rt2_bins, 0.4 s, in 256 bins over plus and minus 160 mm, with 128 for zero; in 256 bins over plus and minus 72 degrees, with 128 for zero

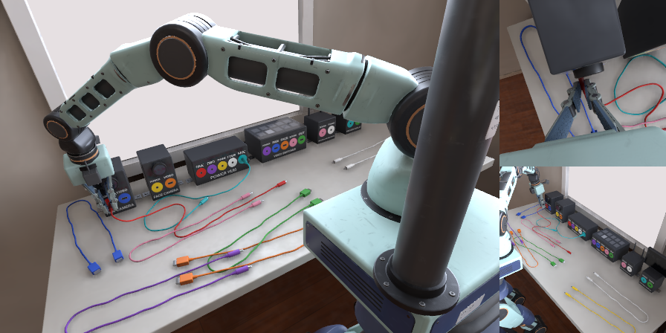R 574 478 843, 25 -1 -97, -2 -100 0, 10. Base. Camera -208 390 1303, 79 -36 -50, -46 -88 -10

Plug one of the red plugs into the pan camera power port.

0 134 128 126 128 128 128 254 128 128 128
